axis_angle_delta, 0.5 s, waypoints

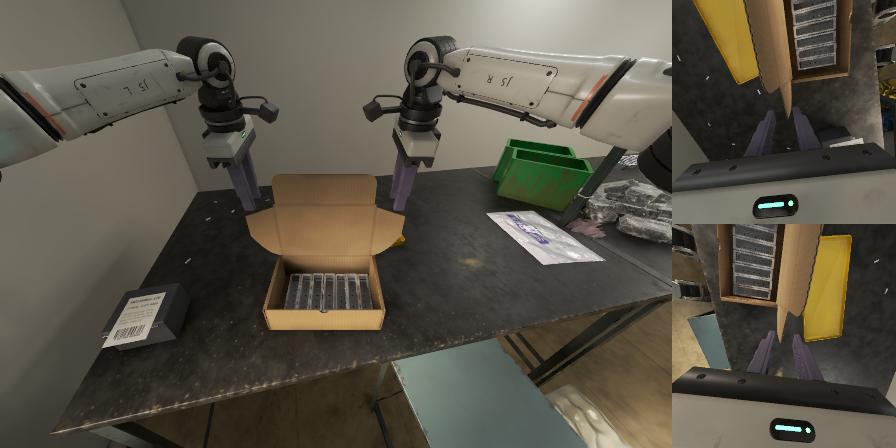R 607 -143 267, 13 0 -99, 99 0 13, 34. L 608 195 267, 14 0 -99, -99 1 -14, 34. Base. Head 0 37. Camera 158 0 530, 80 0 -60, 0 -100 0

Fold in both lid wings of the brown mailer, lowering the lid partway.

right position: 0.3 0.0 -5.0; rotation: -0.01 1.00 0.00 7.9
left position: 0.2 -0.1 -5.0; rotation: -0.01 1.00 0.00 8.7
base: 0.0 0.0 0.0
head: 0.1 0.0
